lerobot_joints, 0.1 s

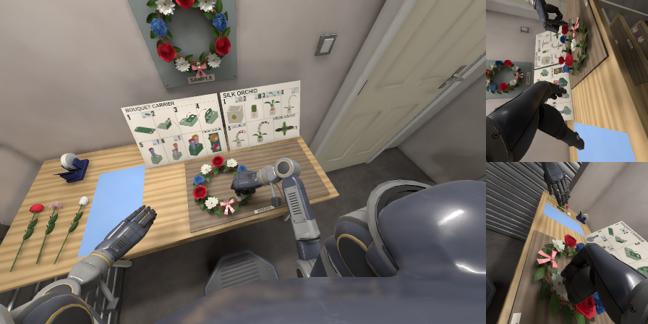R joints -4 -3 8 107 49 -88 -68, 367 -73 96, 5 23 -97, 33 91 24, 0, tips 21 44 80, 17 47 124, 6 43 74, -10 40 67, -22 39 60. L joints 13 -30 33 124 70 -72 -122, 325 290 134, 64 24 -73, -44 89 -9, 96, tips 15 12 123, 21 -106 124, 4 -106 125, -13 -107 122, -28 -104 102. Torso joints 707. Base. Head -15 55. Camera 103 -19 708, 55 -15 -82, -26 -97 0
{"right_j1.pos": -4.1, "right_j2.pos": -2.7, "right_j3.pos": 8.3, "right_j4.pos": 106.6, "right_j5.pos": 49.1, "right_j6.pos": -88.4, "right_j7.pos": -68.2, "right_grip.pos": 0, "right_thumb_x.pos": 21.4, "right_thumb_y.pos": 43.7, "right_thumb_z.pos": 80.3, "right_index_x.pos": 17.4, "right_index_y.pos": 46.7, "right_index_z.pos": 124.1, "right_middle_x.pos": 5.9, "right_middle_y.pos": 43.2, "right_middle_z.pos": 74.2, "right_ring_x.pos": -10.4, "right_ring_y.pos": 40.1, "right_ring_z.pos": 66.7, "right_little_x.pos": -22.3, "right_little_y.pos": 39.2, "right_little_z.pos": 59.8, "left_j1.pos": 13.1, "left_j2.pos": -30.4, "left_j3.pos": 32.9, "left_j4.pos": 123.9, "left_j5.pos": 69.6, "left_j6.pos": -72.3, "left_j7.pos": -122.4, "left_grip.pos": 100, "left_thumb_x.pos": 15.1, "left_thumb_y.pos": 12.0, "left_thumb_z.pos": 123.1, "left_index_x.pos": 21.1, "left_index_y.pos": -105.7, "left_index_z.pos": 124.2, "left_middle_x.pos": 4.0, "left_middle_y.pos": -106.2, "left_middle_z.pos": 125.3, "left_ring_x.pos": -12.5, "left_ring_y.pos": -106.9, "left_ring_z.pos": 121.5, "left_little_x.pos": -28.1, "left_little_y.pos": -104.4, "left_little_z.pos": 102.2, "t1.pos": 707.4, "forward.pos": 0.0, "left.pos": 0.0, "turn_left.pos": 0.0, "pan.pos": -15.1, "tilt.pos": 55.0}

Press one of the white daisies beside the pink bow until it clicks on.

{"right_j1.pos": -7.6, "right_j2.pos": -4.7, "right_j3.pos": 4.3, "right_j4.pos": 109.0, "right_j5.pos": 46.7, "right_j6.pos": -83.3, "right_j7.pos": -63.0, "right_grip.pos": 0, "right_thumb_x.pos": 21.4, "right_thumb_y.pos": 43.8, "right_thumb_z.pos": 79.8, "right_index_x.pos": 17.4, "right_index_y.pos": 48.7, "right_index_z.pos": 125.1, "right_middle_x.pos": 5.9, "right_middle_y.pos": 43.2, "right_middle_z.pos": 74.2, "right_ring_x.pos": -10.4, "right_ring_y.pos": 40.1, "right_ring_z.pos": 66.6, "right_little_x.pos": -22.3, "right_little_y.pos": 39.2, "right_little_z.pos": 59.8, "left_j1.pos": 13.1, "left_j2.pos": -30.4, "left_j3.pos": 32.8, "left_j4.pos": 123.8, "left_j5.pos": 69.6, "left_j6.pos": -72.3, "left_j7.pos": -122.5, "left_grip.pos": 100, "left_thumb_x.pos": 15.1, "left_thumb_y.pos": 12.0, "left_thumb_z.pos": 123.1, "left_index_x.pos": 21.1, "left_index_y.pos": -105.7, "left_index_z.pos": 124.2, "left_middle_x.pos": 4.0, "left_middle_y.pos": -106.2, "left_middle_z.pos": 125.3, "left_ring_x.pos": -12.5, "left_ring_y.pos": -106.9, "left_ring_z.pos": 121.5, "left_little_x.pos": -28.1, "left_little_y.pos": -104.4, "left_little_z.pos": 102.2, "t1.pos": 708.0, "forward.pos": 0.1, "left.pos": 0.1, "turn_left.pos": 0.0, "pan.pos": -15.1, "tilt.pos": 55.0}
